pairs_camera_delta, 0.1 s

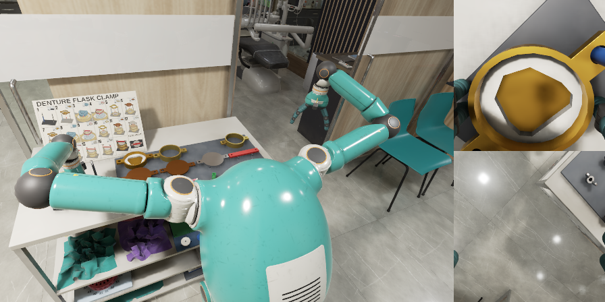R 361 -122 1099, -7 79 61, -94 -25 21, 126, tips 0 -75 146, 12 74 147, -12 74 147. L -567 164 986, -7 79 61, -80 -41 44, 110, tips 0 66 148, 12 -62 149, -12 -62 149. Base. Camera 810, 8 -79 -61

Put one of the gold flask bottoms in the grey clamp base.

R: position x=+0 y=+0 z=+0 | L: position x=+0 y=+0 z=+0 rotation rx=+0.1 ry=+0.0 rz=+0.1 grip=+16 thumb thumb_x=+0 thumb_y=+7 thumb_z=-1 index index_x=+0 index_y=-11 index_z=-2 middle middle_x=+0 middle_y=-11 middle_z=-2
